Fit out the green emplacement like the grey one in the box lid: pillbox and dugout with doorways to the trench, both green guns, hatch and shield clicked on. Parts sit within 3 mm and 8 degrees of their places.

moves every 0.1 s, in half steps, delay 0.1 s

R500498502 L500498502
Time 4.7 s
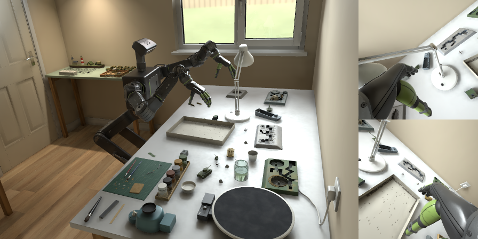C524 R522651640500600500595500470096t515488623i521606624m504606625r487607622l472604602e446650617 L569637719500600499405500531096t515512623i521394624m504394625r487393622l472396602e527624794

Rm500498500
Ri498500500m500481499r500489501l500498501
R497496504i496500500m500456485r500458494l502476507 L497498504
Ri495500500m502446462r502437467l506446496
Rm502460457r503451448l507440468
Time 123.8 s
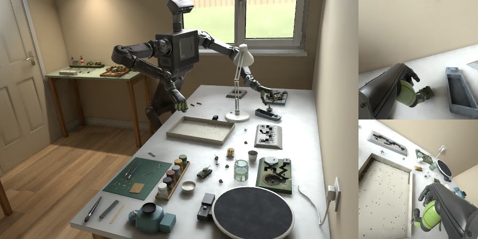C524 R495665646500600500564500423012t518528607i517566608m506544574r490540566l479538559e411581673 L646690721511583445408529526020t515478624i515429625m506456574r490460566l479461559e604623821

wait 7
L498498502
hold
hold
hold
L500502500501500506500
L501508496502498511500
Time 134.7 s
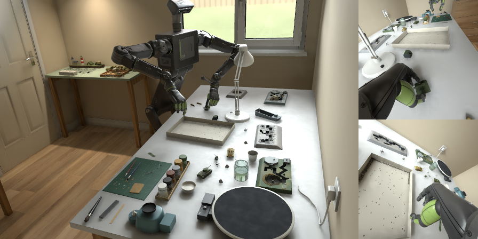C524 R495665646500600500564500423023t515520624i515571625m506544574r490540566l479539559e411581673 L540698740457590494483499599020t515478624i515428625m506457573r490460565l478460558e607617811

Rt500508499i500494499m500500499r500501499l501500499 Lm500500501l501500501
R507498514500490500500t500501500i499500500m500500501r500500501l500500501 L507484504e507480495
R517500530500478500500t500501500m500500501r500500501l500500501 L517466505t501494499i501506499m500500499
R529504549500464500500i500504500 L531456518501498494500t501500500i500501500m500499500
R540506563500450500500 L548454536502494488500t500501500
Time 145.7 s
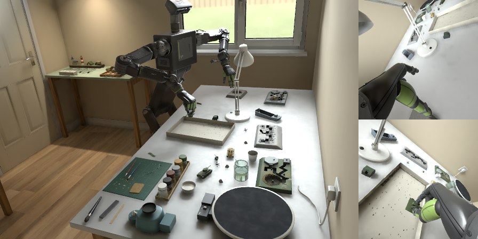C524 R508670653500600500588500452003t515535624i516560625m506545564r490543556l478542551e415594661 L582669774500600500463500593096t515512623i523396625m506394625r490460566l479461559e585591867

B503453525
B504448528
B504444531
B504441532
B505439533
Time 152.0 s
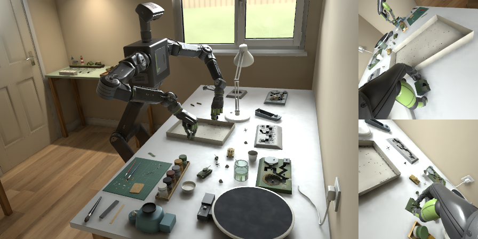C524 R507670585500600500599500485003t516535624i516560625m506545564r490543557l478541552e417594560 L550698693500600501532499595054t515488624i524419626m506419625r490460566l479461559e541607774

Li500505500m500505500
Lt500496500i500505500m500505500
Lt500496500i500505500m500505500
Li500506500m500505500
Lt500496500i500506500m500505500
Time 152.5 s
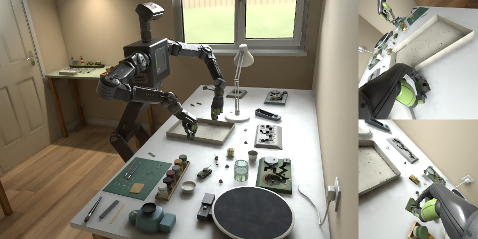C524 R507670585500600500599500485003t516535624i516560625m506545564r490543557l478541552e417594560 L550698693500600501532499595038t515480624i524427626m506427625r490460566l479461559e541607774

Lt500496500i500506500m500505500
Lt500501500i500506500m500505500
Lt500494499i500504499m500503499r500500499
Lt502479495i499509497m500507497r500500497l500500498
Lt503466489i498513495m499512494
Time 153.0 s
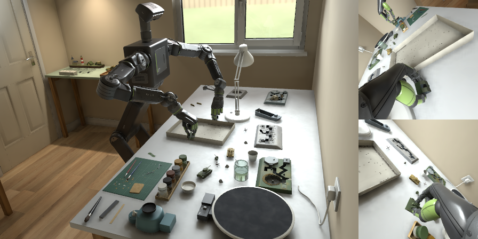C524 R507670585500600500599500485003t516535624i516560625m506545564r490543557l478541552e417594560 L550698693500600500532499595031t515480624i524434626m506433625r490460566l479461559e541607774

L498488502t504464487i497516494m499515493r500500497l501500497
L498468502t504465487i497518494m499517493r500500497e503476507
L500444502i498519494r500500497l501499498e504462511
L500426502r500500497l500500498e501456516
L501420516500488500500r500500497l500500498e489452535
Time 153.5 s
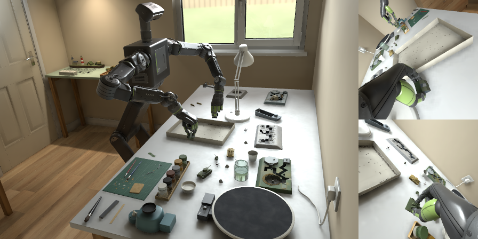C524 R507670585500600500599500485003t516535624i516560625m506545564r490543557l478541552e417594560 L550691693501600500532499595028t515476624i523433625m506433625r490460562l479460555e541602776

L506422542500468500500e472446558
L511438565500452502500r500499497l500499498
L513462578500442502500
L514480582500436500500
L515486580500436500500r500499499l500499499
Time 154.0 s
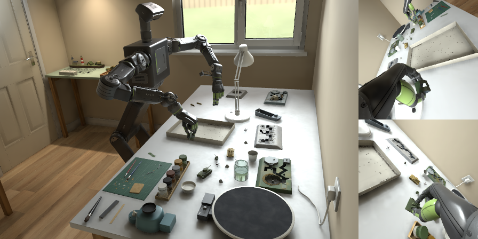C524 R507670585500600500599500485003t516535624i516560625m506545564r490543557l478541552e417594560 L552674706500600501499499600028t515476624i524434625m506433625r490459557l479459552e532590792

L515486580500436500500
L514486582500434500500
L514486582500434500500m500516494r499499499
L516486583500436500500
L516486583500436500500
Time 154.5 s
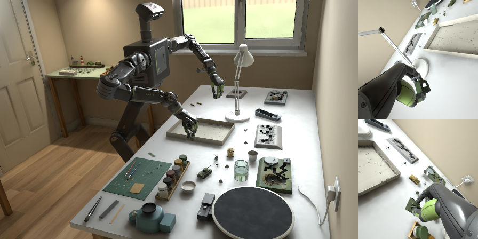C524 R507670585500600500599500485003t516535624i516560625m506545564r490543557l478541552e417594560 L557670729500600500441500581028t515476624i524434625m506433625r490458556l478459551e511590809

L514486582500436500500
L515486580500436500500
L513486576500438500500
L512488564502448500500
Rt499507498 L509492547502462500500
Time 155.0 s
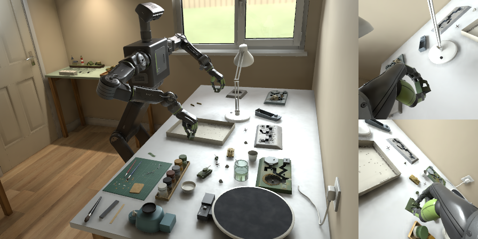C524 R507670585500600500599500485003t516535624i516560625m506545564r490543557l478541552e417594560 L561667751500600499406500533028t515476624i525434625m507433625r490458556l478458551e495589816

L507494528500478500500
hold
hold
hold
hold
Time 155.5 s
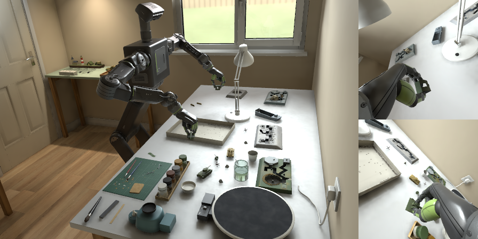C524 R507670585500600500599500485003t515535624i516560625m506545564r490543557l478541552e417594560 L563666758500600499401500515028t515476624i525434625m507433625r490458556l478458551e492589817

hold
L498500498
Rt502507498
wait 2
R506482491500502500500
R517468477500506500500
